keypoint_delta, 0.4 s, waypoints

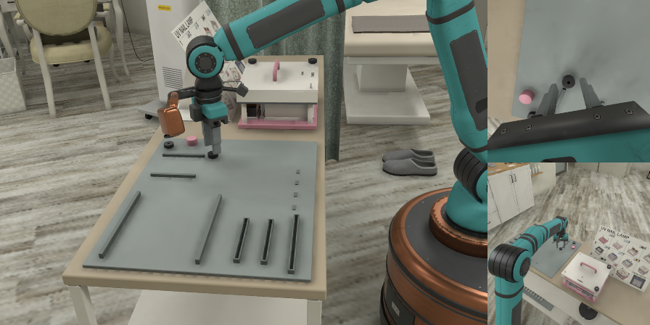R -106 566 1119, 0 100 0, 45 0 -89, 42. Camera 610, -2 48 87, 100 5 0

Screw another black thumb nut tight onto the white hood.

R500520500
